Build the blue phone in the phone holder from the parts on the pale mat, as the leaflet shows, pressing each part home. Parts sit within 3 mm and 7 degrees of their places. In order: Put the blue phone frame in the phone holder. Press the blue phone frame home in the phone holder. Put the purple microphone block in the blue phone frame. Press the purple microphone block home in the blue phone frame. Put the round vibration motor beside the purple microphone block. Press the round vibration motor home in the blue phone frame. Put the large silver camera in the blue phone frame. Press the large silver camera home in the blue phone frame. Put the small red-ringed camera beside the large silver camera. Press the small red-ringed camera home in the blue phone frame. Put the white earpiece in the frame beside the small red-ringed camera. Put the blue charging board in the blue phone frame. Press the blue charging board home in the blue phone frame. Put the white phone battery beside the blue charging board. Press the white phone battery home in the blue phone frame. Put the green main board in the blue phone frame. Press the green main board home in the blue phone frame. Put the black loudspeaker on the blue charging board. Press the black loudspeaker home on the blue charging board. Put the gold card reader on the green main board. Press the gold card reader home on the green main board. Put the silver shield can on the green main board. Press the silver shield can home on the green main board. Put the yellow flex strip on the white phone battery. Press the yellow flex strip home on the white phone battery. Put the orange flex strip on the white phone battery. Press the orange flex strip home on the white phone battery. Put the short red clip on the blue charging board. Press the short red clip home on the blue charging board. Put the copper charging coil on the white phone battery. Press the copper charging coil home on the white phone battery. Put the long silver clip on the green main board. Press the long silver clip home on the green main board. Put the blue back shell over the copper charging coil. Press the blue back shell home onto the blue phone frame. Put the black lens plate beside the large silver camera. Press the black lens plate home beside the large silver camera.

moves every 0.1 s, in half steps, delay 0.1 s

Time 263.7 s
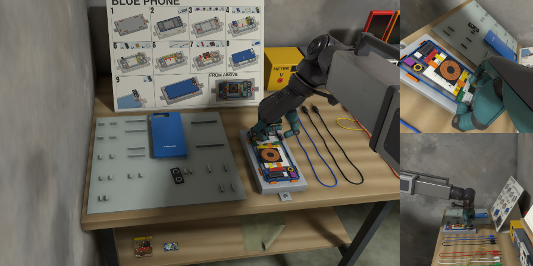C540 R555641404516599499403515484021t516520606i517576605m506536586r492531578l482532570e575582389

R498508500
R498510500
R498512500i499501502
hold
Ri499502503
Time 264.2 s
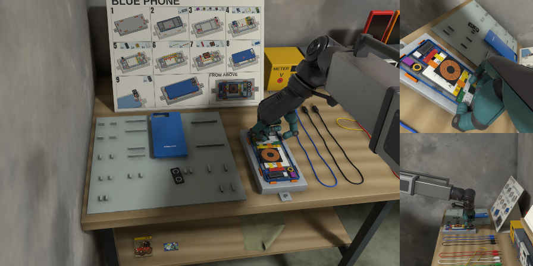C540 R554642404515599499402515484020t516520606i517574603m506536586r492531578l482532570e575583389

Ri499503503
hold
Ri499504504
hold
R502508500i499505504
R502502500
R500492500
R498474500i499504503
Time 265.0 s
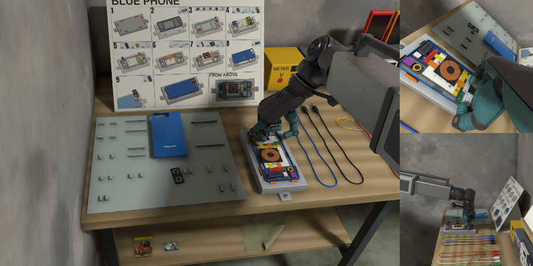C540 R555641404515599499402515484021t516520606i517576606m506536586r492531578l482532570e575582389

R498458500i499503501
R498460500i500498498
R498472500
Ri501497498
R498496500
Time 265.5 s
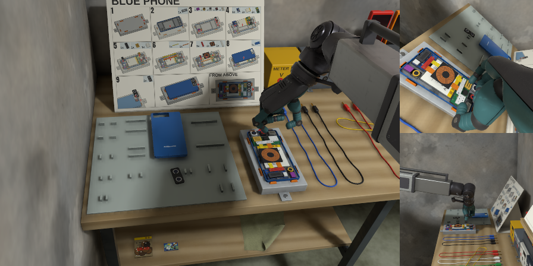C540 R555633405516599499403515484021t516520606i516577606m506536586r492531578l482532570e575575389

hold
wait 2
Rt501498503i500504505m500502504
Rt502491510i499512512m499513519
Rt501481514i502522513m499539534
Rt498475512i504522507m500559530
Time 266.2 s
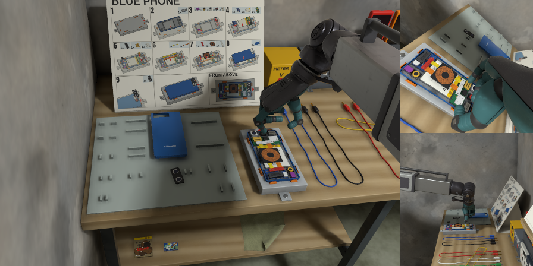C540 R555633405516599499403515484045t518510616i517589618m505551608r492531578l482532570e575575389

Rt498480506i504511502m501546516
Ri505505500m501530502
Ri504502500m501514499
Rt499499500
R496500499t499502500i501499501m500499500
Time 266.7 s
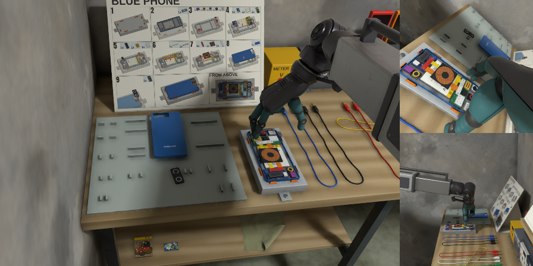C540 R555633405516599499403515484093t515491622i524603619m506604623r492531578l482532570e575575389

R484500500t500505500i500496502m500496500
R465500502502500502500
R437500507503500505500t500501500i500499500m500501500
R412498509503500507500t500509501i500496501m500495500r500500498l501500499
R395498512503500507500t500501500i500499501m500499500r500500499l500501500
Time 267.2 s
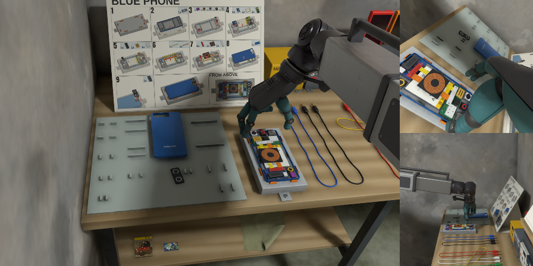C540 R542633406513599500402513484088t515497623i524599621m506600623r492531578l482532570e566575390

R393500511504500509500t500503500i500498500m500499500
R391500511504500509500t500511500i500494501m500495500r500499497l501500498
R391500511504500509500t500498500i500501500m500500499r499500500l500500501
R389500512504500509500m500501500r500500501
R389500512504500509500
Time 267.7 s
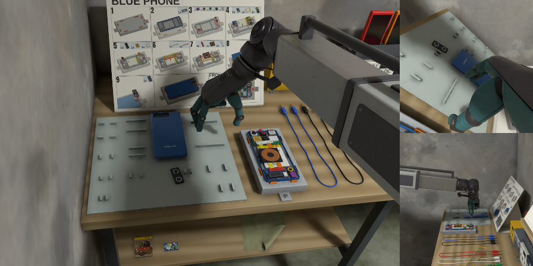C540 R517633409507600503402507484080t515501623i524596621m506597623r491531577l482532569e549576392

R393500511504500509500t500497499m500501500l501500501
R397500510504500509500
R418508508502502509500
R443516506503502507500
R470518504
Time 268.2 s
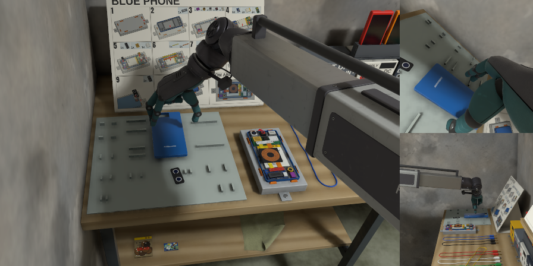C540 R491635412500600505401501485087t515497622i524598621m506599623r492531579l482532571e527579394

R488516499
R498510500
hold
hold
hold
R498510500
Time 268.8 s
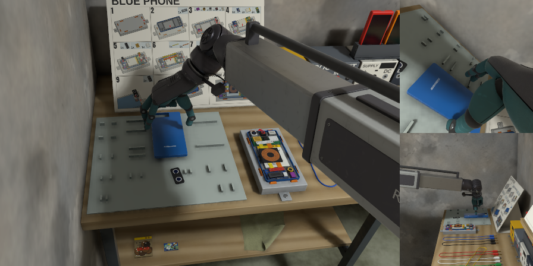C540 R489637412499600506401500485087t515497622i524598621m506599623r492531579l482532571e526582394

R498520500
R498524500
R500522500
R500518500
R498514500
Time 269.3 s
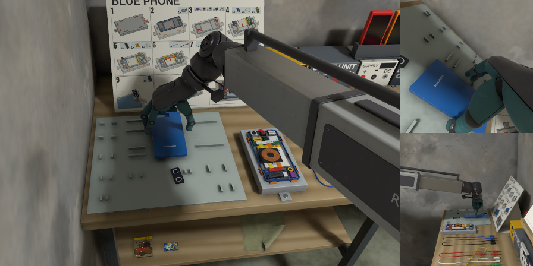C540 R490642412499600506401500485087t515497622i524598621m506599623r492531579l482532571e527586395

R498510500
R498508500
hold
hold
Rt500502500i500498500m500498500
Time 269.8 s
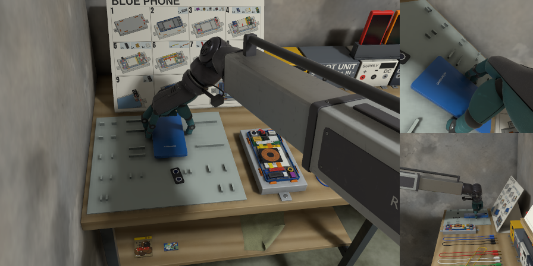C540 R490644412499600506401500485087t515497622i524598621m506599623r492531579l482532571e527588395

Rt500505500i500495501m500495500
Rt500508500i500493502m500492500
Rt500510500i500492502m500490500
Rt500510500i500491501m500495500
Rt500503500i500494501m500499500r500500499
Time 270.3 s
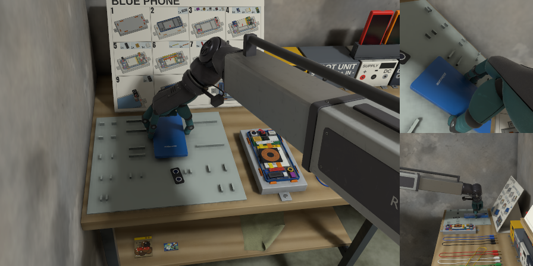C540 R490644412499600506401500485074t515502622i524591622m506592623r492531579l482532571e527588395

Rt500508501i500493501m500497500r500499497l501500498
Rt500513500i499491501m500495500r500499496l501499496
Rr500499496l502499496
Rt501514500i499491501m500494500r500499496l502499496
Rr500499496l502499496
hold
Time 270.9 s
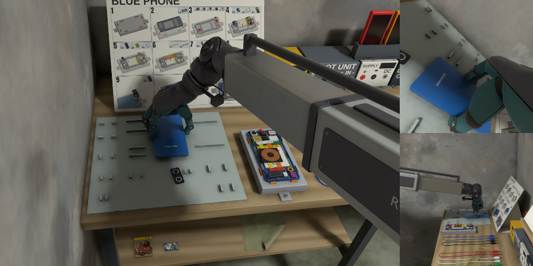C540 R490644412499600506401500485074t515502622i524591623m506591623r492530574l483531565e527588395

Rr500499496l501499496
hold
R498496500r500499496
R498492500r500499496l500500498
R498490500
R498488500t502514500r500500496l500501499
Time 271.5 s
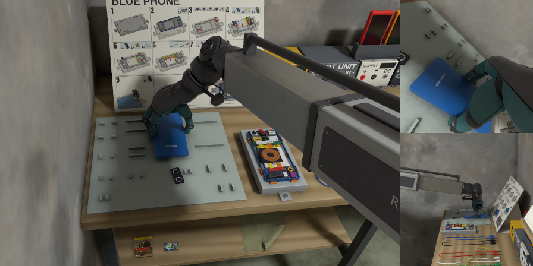C540 R490643412499600506401500485074t515502622i524590623m506591623r492528568l484530559e527587395

R498488500
R498488500
Rr500500497l500501499
hold
hold
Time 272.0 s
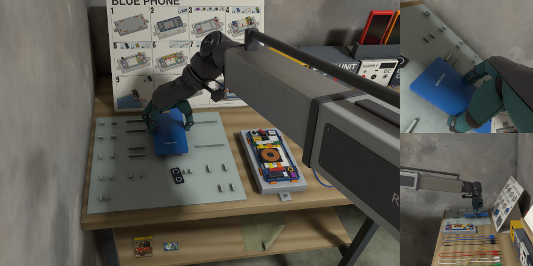C540 R490641412499600506401500485074t516502622i524590623m506591623r492528565l483531556e527585395

R498490500
R500478498
R514468493
R533464489
R560474480
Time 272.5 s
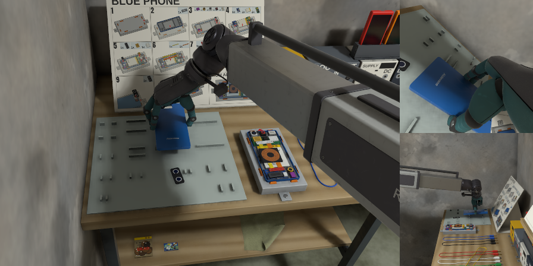C540 R493635411499600506401500485074t516502622i524590623m506591623r492528564l483531556e530580393

R581488475t500514500r499501498
R595496470
R599498469
R601500469
R599502469
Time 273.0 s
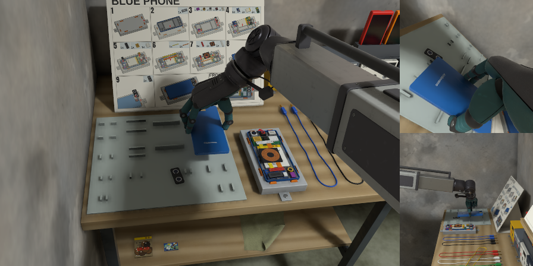C540 R518633403499600506401499485074t516502622i524590623m506591623r492529564l483531556e552578385

R599500469
R599500469
R599500471
R594502472
R577504476
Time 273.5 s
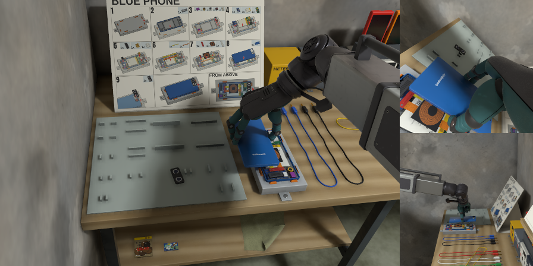C540 R544633396498600506401499485074t516502622i524590623m506591623r492529564l483531556e574578376

R553508483
R526512492
R509512498
hold
hold
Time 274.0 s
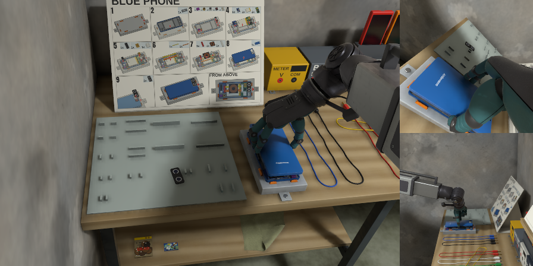C540 R552635394499600506401500485074t516502622i524590623m506591623r492529564l483531556e580579374

hold
R498508502496500499500
R495516503494500501500
R495514503
R498508500
R498506500
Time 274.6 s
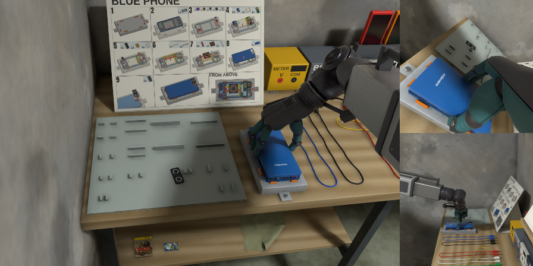C540 R551638394499600503401499485074t516502622i524590623m506591623r492529564l483531556e580582376

R498504500
hold
hold
R498500500
R498502500
R498504500
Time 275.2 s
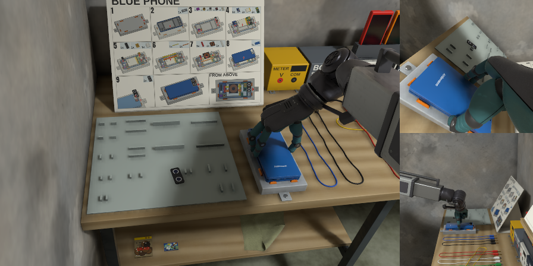C540 R551639394499600503401499485074t516502622i524590623m506591623r492529564l483531556e580583376

hold
R498502502
R500500502
R498500498
R497500495
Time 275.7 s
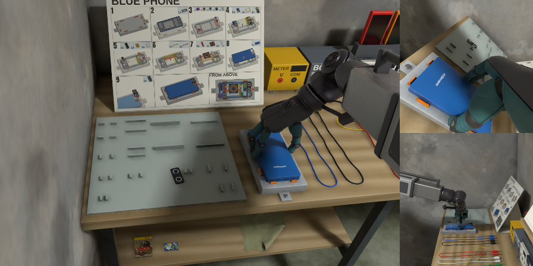C540 R551639394499600503401499485074t515502622i524590623m506591623r492529564l483531556e580583376

R497500497
R498500502
hold
R500500498
hold
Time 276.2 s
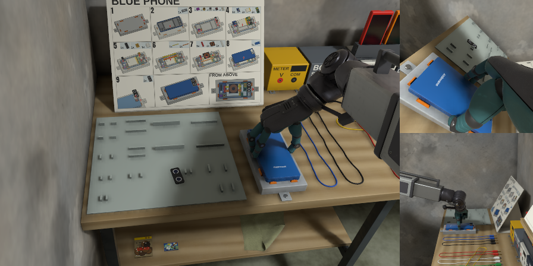C540 R551640394499600503401499485074t515502622i524590623m506591623r492529564l483531556e580583376

R498498500t501510500i500493501m500496500r500500499
Rt501503500i500498500m500499500
Rt501500500i500501500m500501500r499500500l499500500
R498500500t500499500r499500500l499500500
Rt500499500r500500499l501500500
Rt500498500i500501500m500501500r501500500l501500500
Rt500496500i500502499m500503500
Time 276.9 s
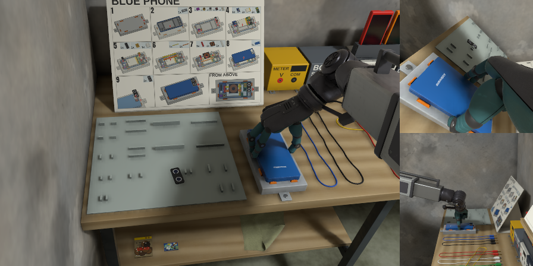C540 R551639394499600503401499485077t515501622i524592622m506593623r492529564l482531556e580583376

Rt500493500i500507498m500506500r500500503l500500502
Rt500495500m500506500l500500508
Rt500498500r499501509l500500510
Rr499501506l500501510
Rr500501504
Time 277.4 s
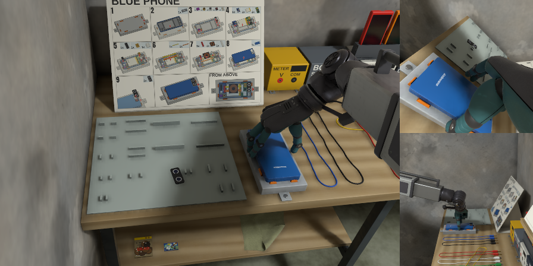C540 R551639394499600503401499485090t515494622i524599620m506599623r492529571l482531564e580583376

Rr500501503
Rr500501503
Rr500501503l500501502
R498496500l500501502
R498484500
R502472498500500498500l500500501
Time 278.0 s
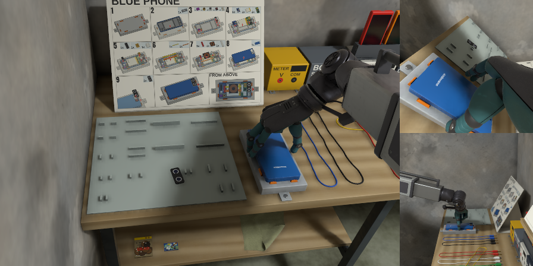C540 R551639394499600503401499485090t515495622i524599620m506600623r492531578l482532569e580582376

R522476501502500490500l500500501
R544486506506500483500
R556492506507500479500
R554494506507500479500
R534500503
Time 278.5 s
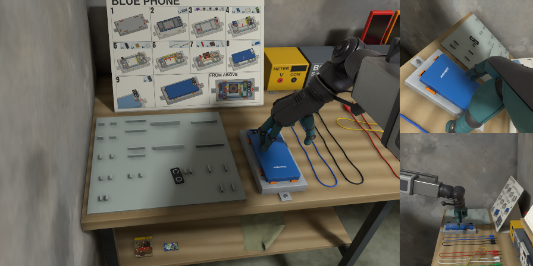C540 R561634395510599507402511485090t515495622i524600620m506600623r492531578l482532570e584576375

R512508503501500494500
R500514500
R496518499
R498520500m500501500
R498522500
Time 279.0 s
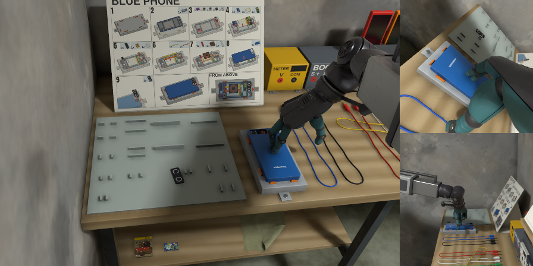C540 R564636396513599508402514485089t515495622i524600620m506598622r492531578l482532570e585577375

R500522500m500503501
hold
Rm501504501
Rm501504501
Rm501505501
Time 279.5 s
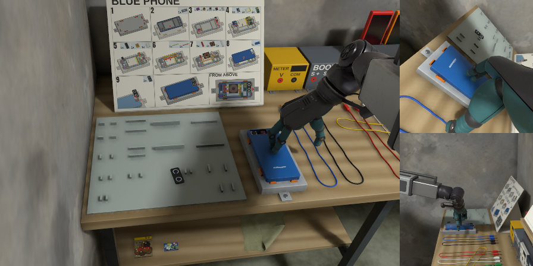C540 R564636396511599509402512486089t515495622i524600620m506598622r492531578l482532570e585578375

hold
Rm501506502
R498512500
R498508500
R498498500m501507500
R498490500
R498484500
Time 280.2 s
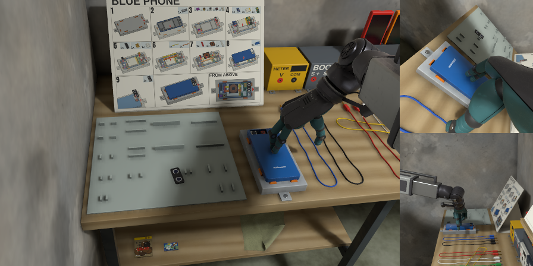C540 R564635396513599508402514485091t515495622i524600620m507603624r492531578l482532570e584576375

R498484498m500498499
R498490498m499496499
hold
Rm500498500
Rm500499500
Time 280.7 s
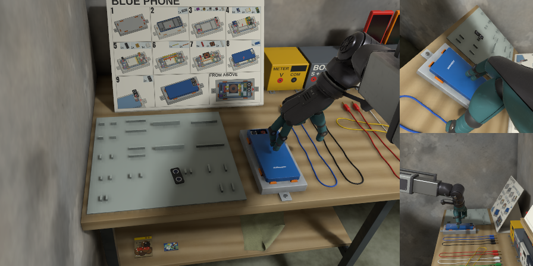C540 R565633396515599508402516485090t515495622i524600620m506600623r492531578l482532570e584574375

hold
Ri499500500m500495500
Rt500498500i496502499m499478499
Rt500497500i494503499m499451484
Rt500496500i494503499m500446468
Ri496502499m500465473
Rm500487485
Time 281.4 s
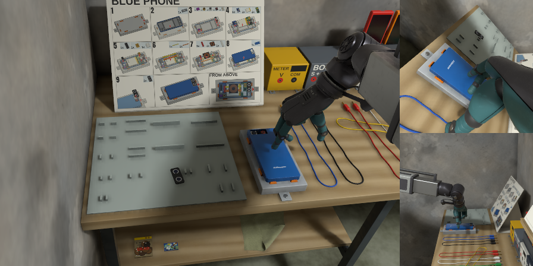C540 R565633396515599508402516485068t515491622i517603619m505545601r492531578l482532570e584574375

Rm501495492
Rm501497493
R496500499t500502500i499499501
R490500498500506500500t500505500i499496502
R480500496500512500500t500508500i499493502
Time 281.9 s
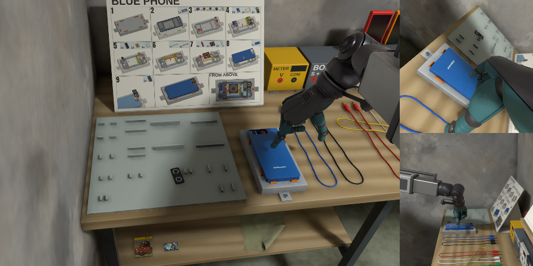C540 R564633396515599508402516485064t515491622i516603619m506536588r492531578l482532570e584574375

R463500492498520502500t500510500i500491503
R449500489497528503500t500509499i500491501
R441498487497534503500t500510493i500489493
R438498486497534503500t500511488i500489488
R438500484499534506500t500509487i501491485
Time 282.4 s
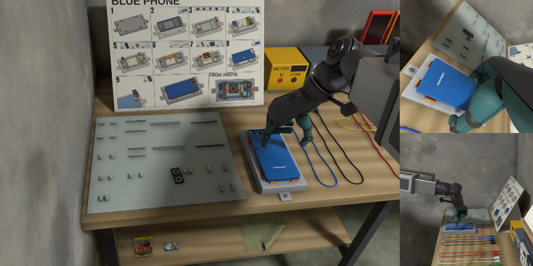C540 R553633393514599502401514508039t515507618i515586618m507536587r492531578l482532570e574575368

R438500484499536506500i500497493
R440500485499536506500t500501498i500499499
R439500487499536506500t500506498i500495499m500499498r500500498l501500499
R438500484499536506500t500502499i500499498m499500500r499500500l501500501
R438500484499536506500t500502500i500498500m499500500l501500500
